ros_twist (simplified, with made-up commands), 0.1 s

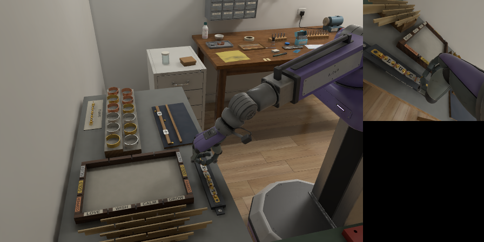R 642 186 33, 0 -1 -100, 100 3 0, 0, tips 18 38 104, 20 55 103, 7 34 79, -8 29 72, -17 31 64. Base. Camera 808 822 652, -12 -82 -56, -99 15 -1

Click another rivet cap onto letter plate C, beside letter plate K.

twist: {linear: {x: 0.001, y: 0.026, z: -0.026}, angular: {x: 0.00, y: 0.00, z: 0.00}}
gripper: {position: 0.000}
thumb: {thumb_x: 0.000, thumb_y: 0.000, thumb_z: 0.000}
index: {index_x: 0.000, index_y: 0.000, index_z: 0.000}
middle: {middle_x: 0.000, middle_y: 0.000, middle_z: 0.000}
ring: {ring_x: 0.000, ring_y: 0.000, ring_z: 0.000}
little: {little_x: 0.000, little_y: 0.000, little_z: 0.000}
cmd_vel: {linear: {x: 0.000, y: 0.000}, angular: {z: 0.00}}
